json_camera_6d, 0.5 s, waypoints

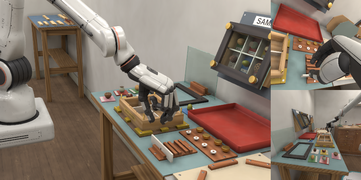R 73 89 1105, 3 94 33, 100 0 -9, 17, tips 21 48 177, 34 86 178, 9 85 178, -14 57 93, -30 55 85. Base. Camera 555, 1 -94 -33
{"arm": {"position": [0.073, 0.089, 1.105], "rotation": [0.080, -0.334, 0.939, 0.996, -0.005, -0.087], "gripper": 0.017, "thumb": [0.021, 0.048, 0.177], "index": [0.034, 0.086, 0.178], "middle": [0.009, 0.085, 0.178], "ring": [-0.014, 0.057, 0.093], "little": [-0.030, 0.055, 0.085]}, "base": [0.000, 0.000, 0.000]}

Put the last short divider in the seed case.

{"arm": {"position": [0.095, 0.122, 1.033], "rotation": [-0.284, -0.317, 0.905, 0.957, -0.152, 0.247], "gripper": 0.018, "thumb": [0.021, 0.048, 0.177], "index": [0.034, 0.086, 0.178], "middle": [0.009, 0.085, 0.178], "ring": [-0.014, 0.057, 0.093], "little": [-0.030, 0.055, 0.084]}, "base": [0.000, 0.000, 0.000]}
